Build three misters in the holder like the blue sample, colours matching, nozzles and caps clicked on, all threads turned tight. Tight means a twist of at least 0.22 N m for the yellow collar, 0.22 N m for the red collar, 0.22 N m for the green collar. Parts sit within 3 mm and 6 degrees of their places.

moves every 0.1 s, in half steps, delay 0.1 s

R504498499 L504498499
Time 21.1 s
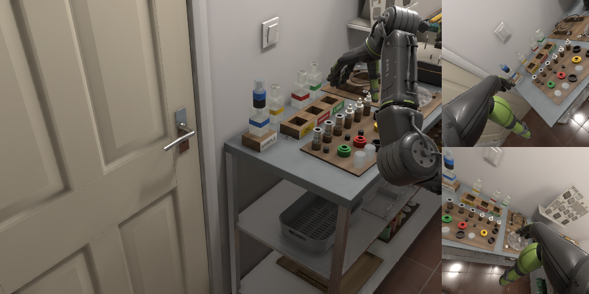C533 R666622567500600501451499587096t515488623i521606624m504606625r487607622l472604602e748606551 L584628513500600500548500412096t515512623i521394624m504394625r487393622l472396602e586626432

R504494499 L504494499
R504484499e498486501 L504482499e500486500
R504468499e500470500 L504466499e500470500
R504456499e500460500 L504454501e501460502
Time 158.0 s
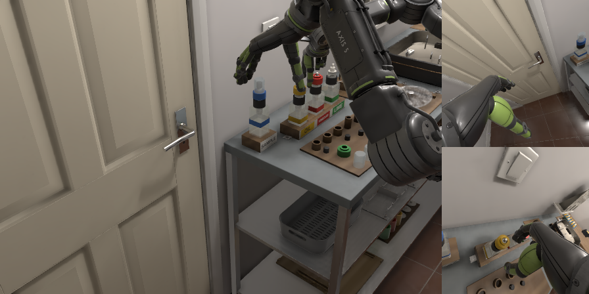C533 R567655586498600501504499600054t515512624i524581625m506581625r490540564l478540558e640598586 L525596463500600500585500448096t515512623i521394624m504394625r487393622l472396602e568594394

R547564440499500498500l501499501
R547570444
R544568443
R544568443497500499500
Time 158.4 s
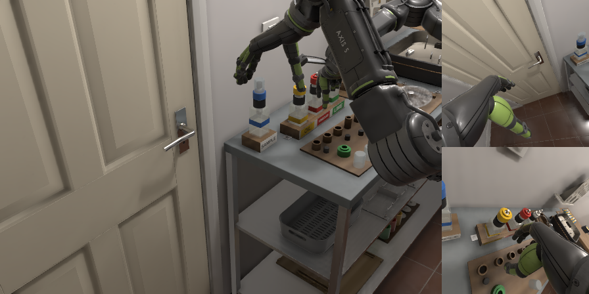C533 R577668572499600502504499600054t515512624i524581625m506581625r490540566l479539560e639601587 L525596464500600500585500448096t515512623i521394624m504394625r487393622l472396602e568594394

R544568443
R544566443499500498500
R541562446
R535550459
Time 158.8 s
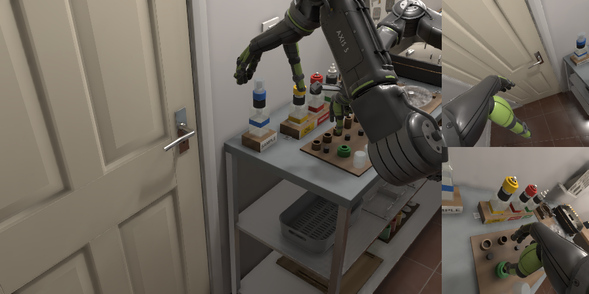C533 R586683559499600501504499600054t515512624i524581625m506581625r490540566l479539560e635609585 L525596464500600500585500448096t515512623i521394624m504394625r487393622l472396602e568594394

R525534473
R513514487497500499500
R507502496
R503498501
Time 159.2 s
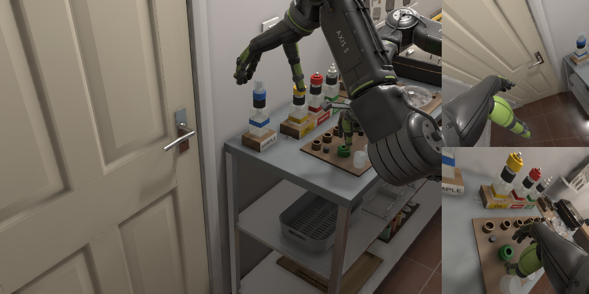C533 R591691553500600500504500600054t515512624i524581625m506581625r490540566l479539560e632614583 L525596463500600500585500448096t515512623i521394624m504394625r487393622l472396602e568594394

hold
hold
hold
R503516501t500504500i500498500m500499500
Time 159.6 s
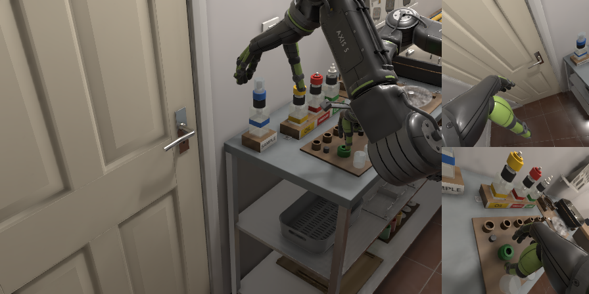C533 R591691553500600500504500600054t515512624i524581625m506581625r490540566l479539560e632614583 L525596464500600500585500448096t515512623i521394624m504394625r487393622l472396602e568594394

R501534504t500510499i500495500m500495499r500500498l500501498
R503540503t500505500i500498500m500498500r499500500l500500499
R503534501t500499500
R503518501r500500501l500500501
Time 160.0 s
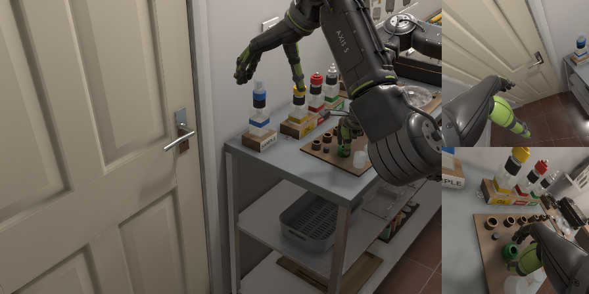C533 R591698553500600500504500600045t515519624i524578625m506578625r490540565l479539559e631618583 L525596464500600500585500448096t515512623i521394624m504394625r487393622l472396602e568594394

hold
Rt500498500
R504498499t500501500
R504500499t500506500i500498500m500498500r500500499l500500499
Rt500501500i500500501m501500500r500500501l501500500
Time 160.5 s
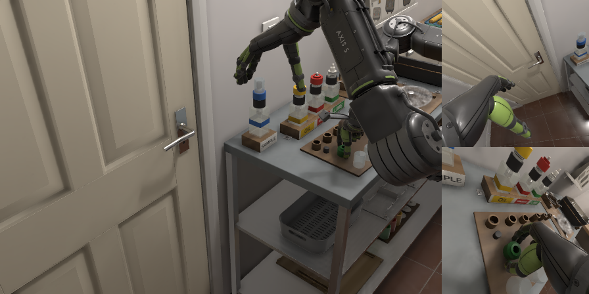C533 R591700553500600500504500600049t515515624i524579625m506579625r490540566l479539560e631619583 L525596463500600500585500448096t515512623i521394624m504394625r487393622l472396602e568594394

R503500501t500507499i500497500m500497499r500500499l500500499
Rt500504500i500495500m500495500r500500501l500500501
hold
Rt500502501i500495500m500496501
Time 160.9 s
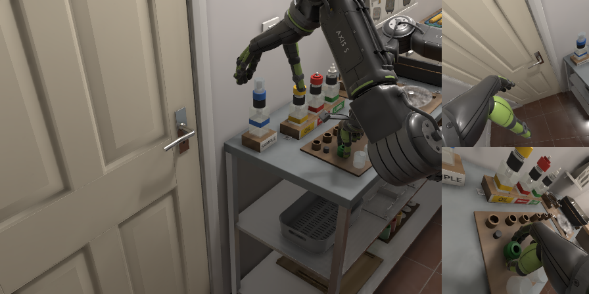C533 R591700553500600500504500600040t515521624i524576625m506576625r490540566l479539559e631619583 L525596463500600500585500448096t515512623i521394624m504394625r487393622l472396602e568594394

Rt500498500i500501500m500496500
Ri500501500m500495500
Rt500504499i500498499m500499499r500500499
Rt501514498i499493499m500497499r500500497l501500498
Rt501515497l501500497
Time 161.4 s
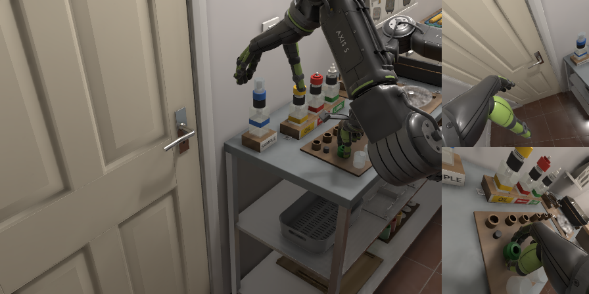C533 R591700553500600500504500600039t515519624i524574625m506571625r490540566l478539560e631619583 L525596464500600500585500448096t515512623i521394624m504394625r487393622l472396602e568594394

R503496503t501511498m500496499r500500497
R504480513t501511498i499493499m500494498r500500497l501500497
R507460527t501513498i499492499m500493498r500500497
R509450552r500500497l501500498
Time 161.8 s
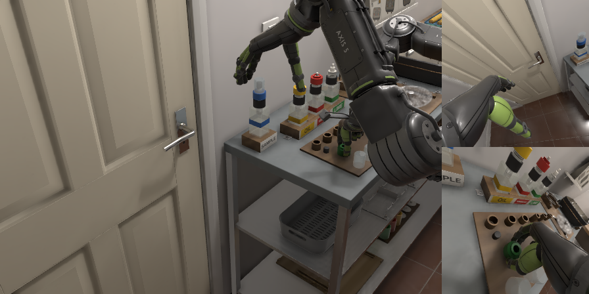C533 R591699554500600500504500600035t515523624i523573625m506572625r490540563l479539557e632618584 L525596463500600500585500448096t515512623i521394624m504394625r487393622l472396602e568594394

R514448573t501514497r500500497l500500498
R516446583l500500498
R516446583r500501497l500500498
R516446583
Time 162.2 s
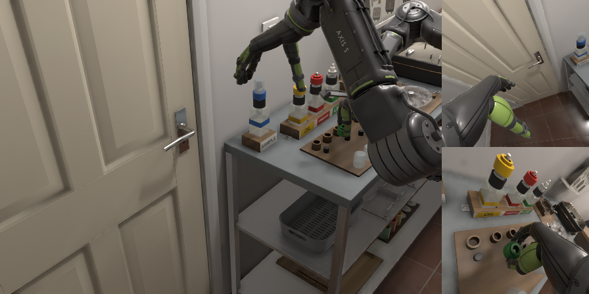C533 R593688569500600500504500600035t515523624i523573625m506572625r490540559l479539554e643610592 L525596464500600500585500448096t515512623i521394624m504394625r487393622l472396602e568594394

R516448583l500501498
R515448582e562472521
R515446582r499501499
R516446583
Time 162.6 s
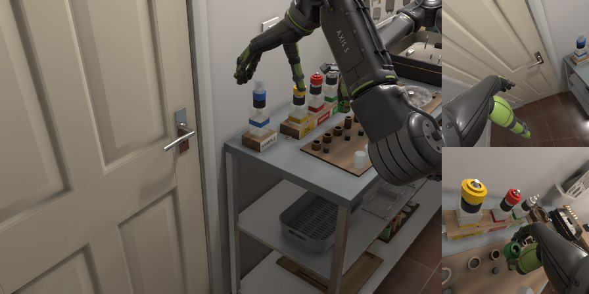C533 R596676587500600500504500600035t515523624i523573625m506572625r491541557l479540552e658604599 L525596464500600500585500448096t515512623i521394624m504394625r487393622l472396602e568594394

R516446583t500513497r499501499l500501499
R514448584
R514448584
R515450582r500501499l500501500
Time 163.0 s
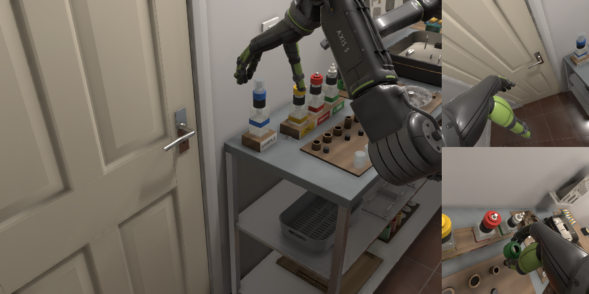C533 R598665605500600500504500600035t515523624i523573625m506572625r490542556l478541551e670601602 L526596464500600500585500448096t515512623i521394624m504394625r487393622l472396602e568594394

R514454578
R511468564
R509484545
R506494523t502515496i500492498
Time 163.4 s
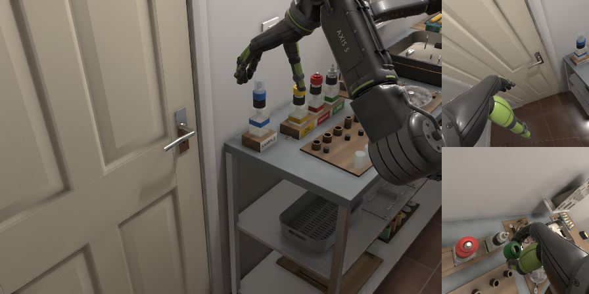C533 R601655622501600500504500600035t515523624i523573625m506572625r490543556l478542551e677600603 L526596464500600500585500448096t515512623i521394624m504394625r487393622l472396602e568594394

R504496507
Rt502515497
R501498497501500502500
hold
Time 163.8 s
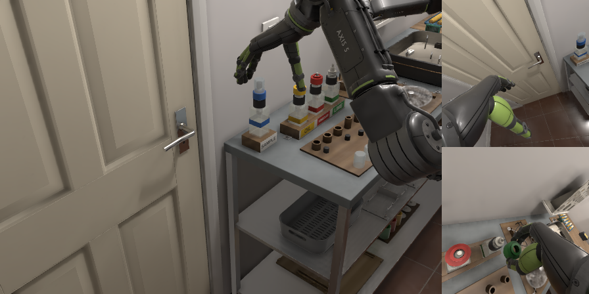C533 R601655626500600500504500600035t515523624i524573625m506572625r490543556l478542551e678601603 L525596464500600500585500448096t515512623i521394624m504394625r487393622l472396602e568594394

hold
hold
Rt502516496i498491498m499493498
Rt502517496m499492498
hold
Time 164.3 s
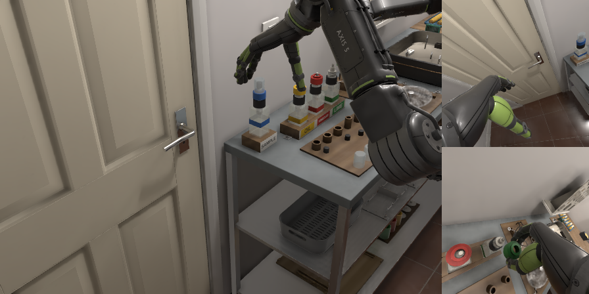C533 R601655625500600500504500600035t515523624i524573625m506572625r490543556l478542551e678601603 L526596464500600500585500448096t515512623i521394624m504394625r487393622l472396602e568594394

Rt502518496
hold
Ri499490498
Rt501519495
R496498506i499489498m500492497
R481498519501500502500t501520495m500491497e477494495
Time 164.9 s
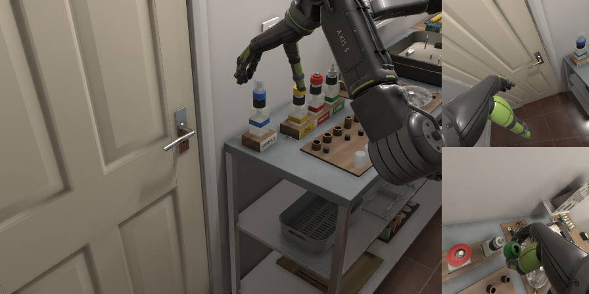C533 R601655625500600500504500600034t515523624i524573625m505572625r490543556l478542551e678601603 L526596464500600500585500448096t515512623i521394624m504394625r487393622l472396602e568594394

R473500526
R474500524
R482508517
R492520509
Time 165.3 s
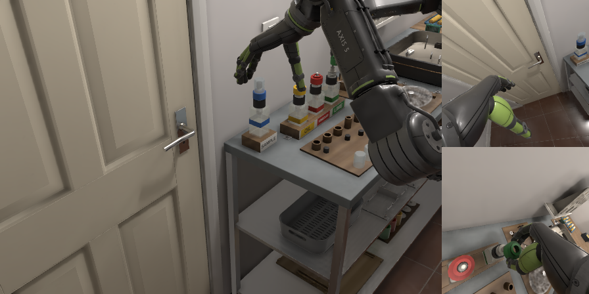C533 R596655630499600500504500600034t515523624i524573625m505571625r490543556l478542551e673600602 L525596464500600500585500448096t515512623i521394624m504394625r487393622l472396602e568594394

R499524504
R503522501
R504518499
R503512497
